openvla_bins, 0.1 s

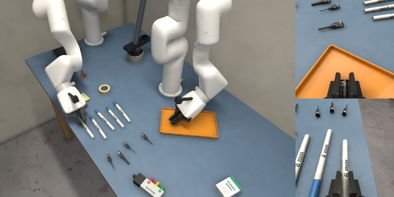R -305 95 1118, 48 88 0, -79 43 -44, 10. L 127 94 1126, -71 66 25, -39 -67 64, 13. Camera 1702, 2 -70 -72

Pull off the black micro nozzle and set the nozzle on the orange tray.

128 128 128 128 128 128 68 128 128 128 128 128 128 81
